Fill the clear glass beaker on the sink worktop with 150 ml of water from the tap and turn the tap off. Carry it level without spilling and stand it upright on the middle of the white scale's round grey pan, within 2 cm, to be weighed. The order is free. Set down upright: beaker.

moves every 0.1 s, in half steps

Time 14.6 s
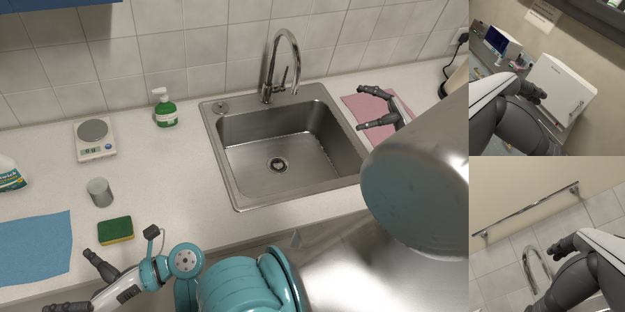C552 R598671431404519520511460591096t515488623i521606624m504606625e679657342 L432672307407520532533502594096t515512623i521394624m504394625e501682249

hold
L496504509499504502500
L490512523499510504500
L484522541497518508500
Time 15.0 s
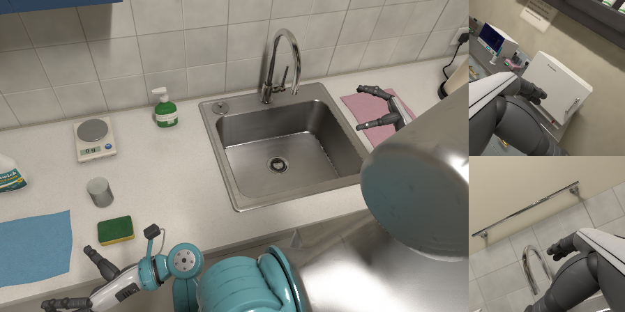C552 R598671431404519520511460591096t515488623i521606624m504606625e679657342 L431674310409518536537503593096t515512623i521394624m504394625e500682249

L478530559496526509500
L473536568494532511500
L471538568494536508500m500501500
L472538567494536505500i500501500e450486497
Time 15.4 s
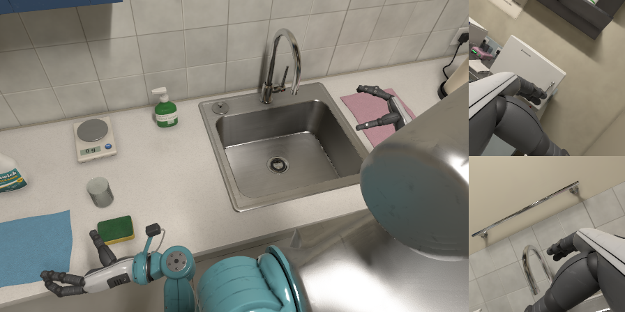C552 R598671431404519520511460591096t515488623i521606624m504606625e679657342 L425681325418514555557510582096t515512623i521394624m504394625e493681249

L473538565492536504500
L473538562490536503500t500496501i500502501m500502500
L475538559490536500500t500499500i500500501m500501500
L476536555490536497500t500499500
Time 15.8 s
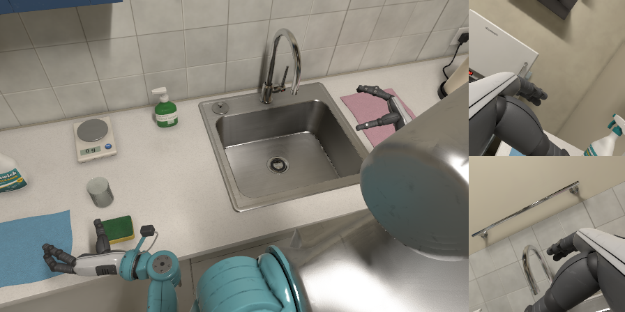C552 R598671431404519520511460591096t515488623i521606624m504606625e679657342 L420689339434517573575516564096t515510624i521396625m504396625e482678250

L476536552490536497500t500499500i500502500m500501500
L476536552488536496500t500500501i500501500
L477536550489536494500t500499501
L478534549488536493500i500497499m500501500
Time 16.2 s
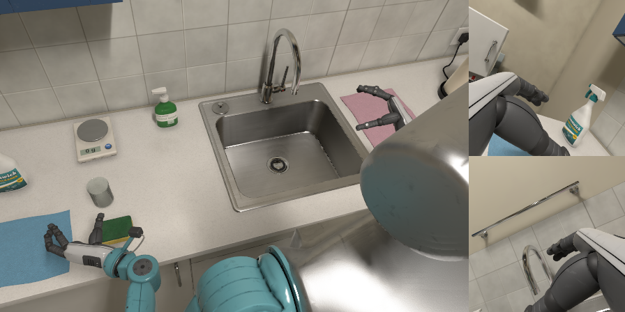C552 R598671431404519520511460591096t515488623i521606624m504606625e679657342 L416697350456525586590518541096t515510624i521401626m504397625e473674251

L478532546488534493500i500495499
L479532544486534492500t500498501i500496499
L480534543486534492500t500494501i500501500m500502500
L480532543484534491500t500499500i500499500m500501500
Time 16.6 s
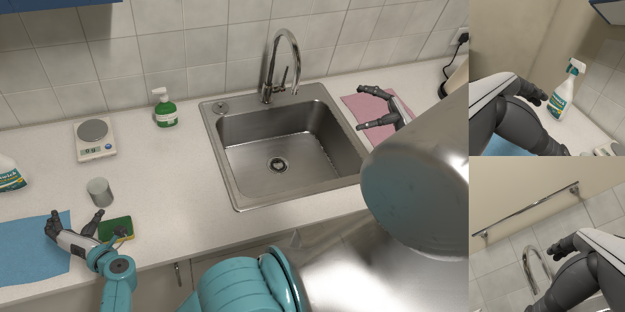C552 R598671431404519520511460591096t515488623i521606624m504606625e679657342 L412705360480535591598516515092t515506625i521399626m504398625e463669254

L480532540484532491500t500495501i500502500m500502500
L481532538484532491500t500501500m500502500
L481532538486532489500t500498501i500503501
L480532540486532489500t500492502i500506502m500504501
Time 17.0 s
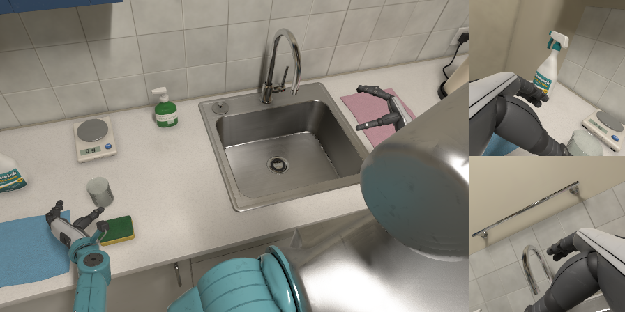C552 R598671431404519520511460591096t515488623i521606624m504606625e679657342 L409712369505545589599509491088t515504625i521401626m504400625e455664261

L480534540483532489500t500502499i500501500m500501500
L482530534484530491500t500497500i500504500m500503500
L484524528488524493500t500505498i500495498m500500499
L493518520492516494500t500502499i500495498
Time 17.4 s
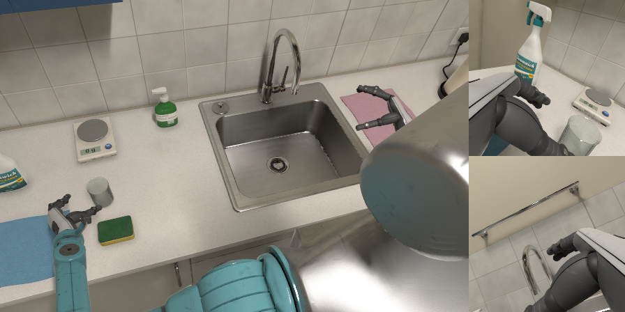C552 R598671431404519520511460591096t515488623i521606624m504606625e679657342 L406718375525552582596501471083t516503625i521406627m504403625e452664272

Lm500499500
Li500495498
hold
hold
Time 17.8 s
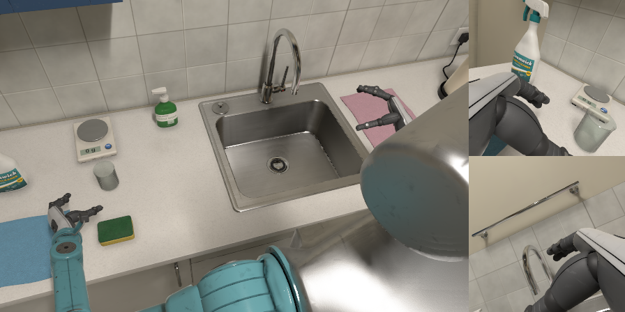C552 R598671431404519520511460591096t515488623i521606624m504606625e679657342 L406718376526553581595500469086t515504625i520405627m504402625e452664274

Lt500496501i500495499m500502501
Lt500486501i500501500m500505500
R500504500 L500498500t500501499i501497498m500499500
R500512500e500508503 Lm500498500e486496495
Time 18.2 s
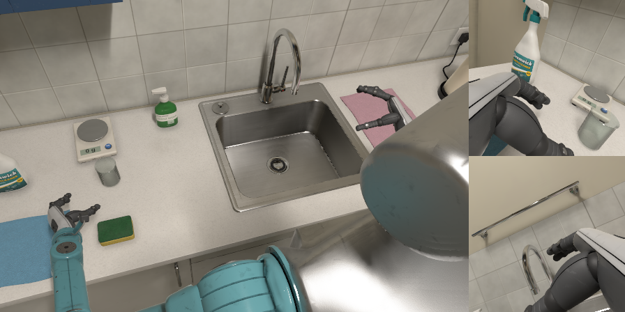C552 R598672431404519520511460591096t515488623i521606624m504606625e679657342 L406718376526553581595500469079t515499625i521406628m504403625e451664274

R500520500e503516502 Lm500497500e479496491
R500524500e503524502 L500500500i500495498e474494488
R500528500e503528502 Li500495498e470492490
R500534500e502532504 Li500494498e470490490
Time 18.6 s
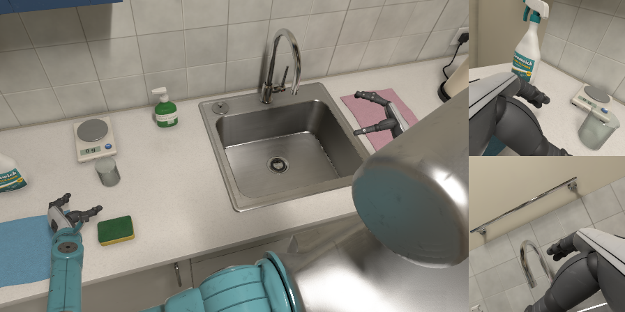C552 R598678431404519520511460591096t515488623i521606624m504606625e680662342 L406718376526553581595500469086t515504624i521405627m504402625e446662272

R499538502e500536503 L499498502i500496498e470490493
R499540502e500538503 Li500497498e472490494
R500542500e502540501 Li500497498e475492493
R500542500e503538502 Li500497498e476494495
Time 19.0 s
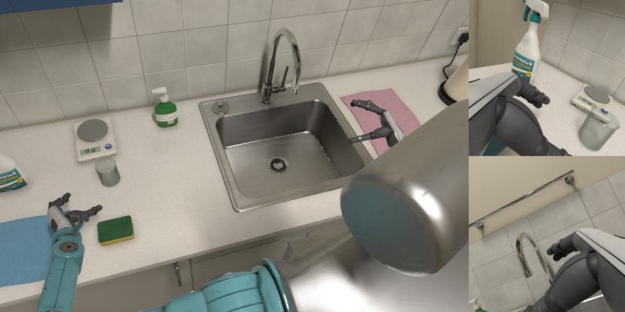C552 R598687431404519520511460591096t515488623i521606624m504606625e680670343 L406718376526553581595500470085t515504624i521406627m504402625e441661271

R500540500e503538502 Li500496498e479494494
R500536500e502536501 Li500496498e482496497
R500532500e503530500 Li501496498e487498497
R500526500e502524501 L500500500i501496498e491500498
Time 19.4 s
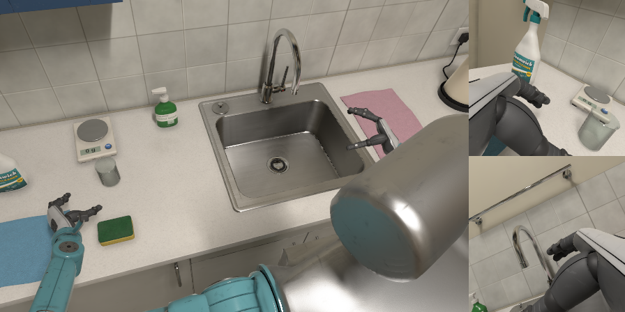C552 R598694431404519520511460591096t515488623i521606624m504606625e680677344 L406718376526553581595500470085t515504624i521406628m504402625e437660270

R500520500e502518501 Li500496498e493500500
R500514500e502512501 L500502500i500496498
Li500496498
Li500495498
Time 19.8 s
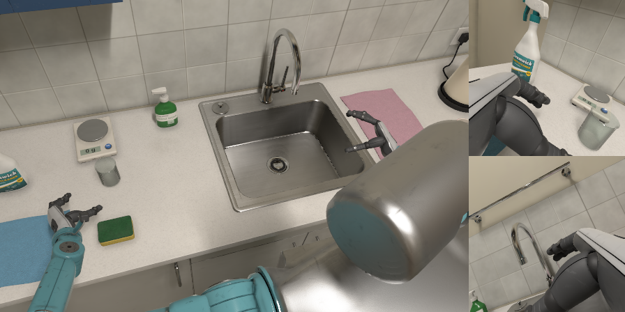C552 R598696431404519520511460591096t515488623i521606624m504606625e681680344 L406718376526553581595500469085t515504624i521406628m504402625e436659269

Li500495498
Li500495498
Li501496498
Li501496498
L501502506500502500500i500496498
L500506520500504500500i500496498
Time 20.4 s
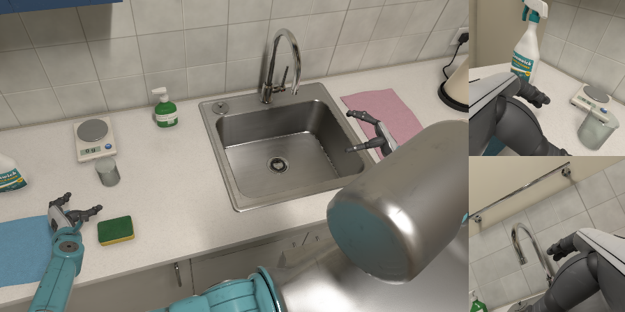C552 R598696431404519520511460591096t515488623i521606624m504606625e681680344 L406719377527553581595500468085t515504624i521406628m504402625e436660270

L497512540500506500500i500494498m500501500
R500500500 L496516565500510500500i500495498
L497520583503514500500t500499500i500495498
L500522593503516500500
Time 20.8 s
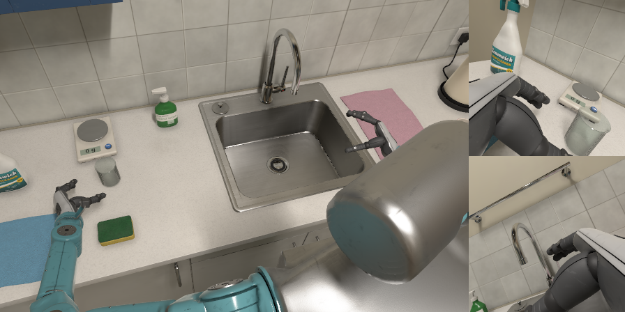C552 R598696431404519520511460591096t515488623i521606624m504606625e681680344 L406722391534552579592500460085t515504624i521405627m504402625e437668281

L506528588500512500500t500497500m500503500
L513530575500506500500i501493498m500499500
L519534560500502500500t500493501i500495499m500501500e536544565
L522534550t500498500i500492498e536540555
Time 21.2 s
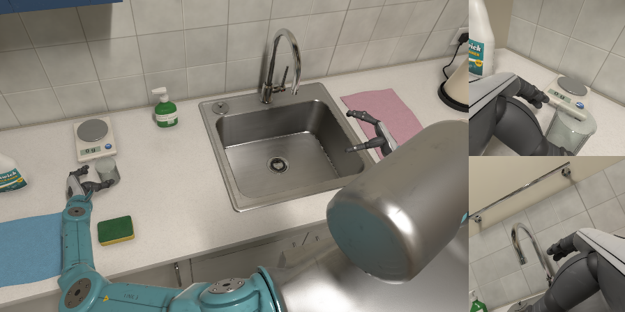C552 R598696431404519520511460591096t515488623i521606624m504606625e681680344 L409728406538552577590500456081t516499625i521402627m504403625e444677298

L520532540t500497500i500499499m500505500e532528547
L516522532i500507499e527518541
L513516523i500510500m500505500e523512530
L507510510t500494500i500499500m500501500e511506516
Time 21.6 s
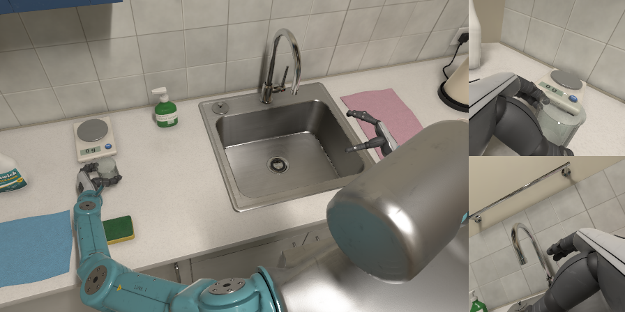C552 R598696431404519520511460591096t515488623i521606624m504606625e681680344 L412733413538552577590500456074t516497624i521408626m504409625e450682307

Lt499500500i500498500m500501500
Lt500499500i500500499
Lt500494500i500506500m500503500
Lt500496500i500500499m500504500
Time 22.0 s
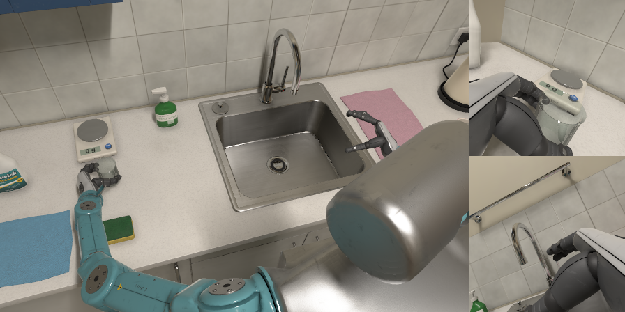C552 R598696431404519520511460591096t515488623i521606624m504606625e681680344 L412733413538552577590500456068t515492624i521409626m504410625e450682308

Lt500496500i500504500m500505500
Lt500496500i500504500m500505500
Li500505500m500505500
Lt500496500i500505500m500505500
Lt500501500i500505500m500501500
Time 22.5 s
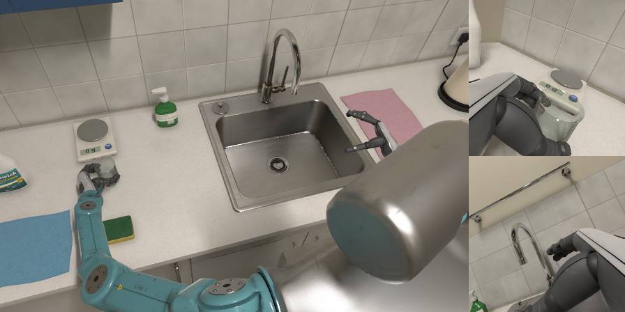C552 R598696431404519520511460591096t515488623i521606624m504606625e681680344 L412733413538552577590500456059t515489624i521414625m504416626e450682308

Li500505500
Li500505500
Lt500493500i500503500m500502499
Lt500485499i500506500m500505499
Lt501478497i500511499m500507499
L500494500
